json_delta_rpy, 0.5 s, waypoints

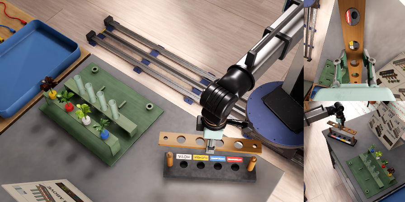R 764 203 185, 0 -1 -100, 63 78 0, 43. Base. Camera 1137 563 1164, -26 -50 -83, -85 53 -5

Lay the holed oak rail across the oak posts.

{"arm": {"position": {"x": -3.6, "y": 11.8, "z": -56.8}, "rotation": {"roll": 0.1, "pitch": 0.0, "yaw": 2.4}, "grip": 0.34}}
